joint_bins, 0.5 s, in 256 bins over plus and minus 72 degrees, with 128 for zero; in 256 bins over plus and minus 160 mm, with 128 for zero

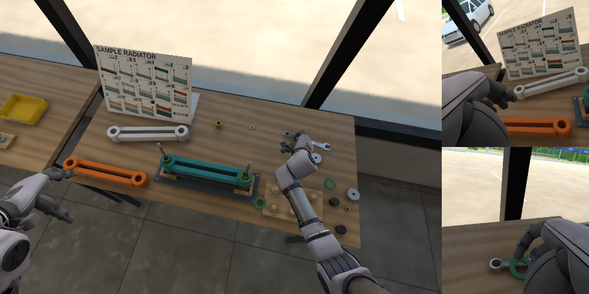R joints 1 10 80 -30 -44 95, 524 -414 71, 48 11 -87, 38 -92 9, 30, tips 15 15 109, 24 77 110, 5 43 74, -11 40 66, -27 38 59. L joints 6 36 136 38 -93 33, 450 311 336, 0 -20 -98, -100 0 0, 96, tips 15 12 123, 26 -105 124, 5 -106 125, -16 -106 122, -40 -102 103. Torso joints 602. Base. Head -17 64. Camera 219 -18 874, 42 -13 -90, -30 -96 0

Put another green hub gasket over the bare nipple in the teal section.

139 128 105 110 124 160 81 128 128 128 128 128 128 128 128 128 128 128 128 128 128 128 128 128 128 128 128 128 255 128 128 128 128 128 128 128 128 128 128 128 128 128 128 128 128 128 128 128 128 128
